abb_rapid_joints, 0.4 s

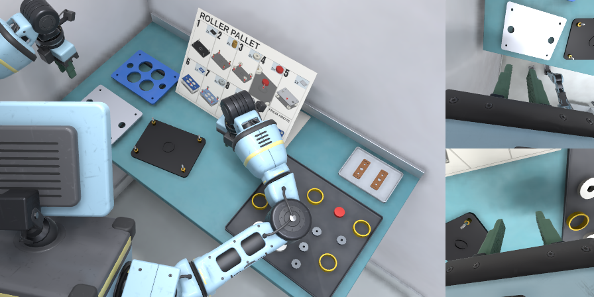R joints 120 54 -77 92 89 -102 63, 551 -340 93, 1 0 -100, -42 -91 -1, 53. L joints 144 16 -92 53 105 -107 12, 622 159 251, 1 0 -100, -45 -90 -1, 27. Torso joints 353. Base. Camera -94 -442 1231, 48 11 -87, 19 -98 -2
T_ROB_R: MoveAbsJ [119.6,53.6,-76.6,92.0,89.4,-101.7,62.9], vmax, fine, tool0;
T_ROB_R: g_MoveTo 53.5;
T_ROB_L: MoveAbsJ [144.0,16.4,-91.7,53.1,104.8,-106.9,12.1], vmax, fine, tool0;
T_ROB_L: g_MoveTo 26.5;
Set_torso [352.5];
Set_base [0.0,0.0,0.0];

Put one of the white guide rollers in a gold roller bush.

T_ROB_R: MoveAbsJ [119.6,66.0,-76.8,94.8,90.6,-101.6,52.0], vmax, fine, tool0;
T_ROB_L: MoveAbsJ [144.2,16.4,-91.6,53.0,104.9,-107.0,12.1], vmax, fine, tool0;
Set_torso [351.7];
Set_base [0.1,0.0,0.0];
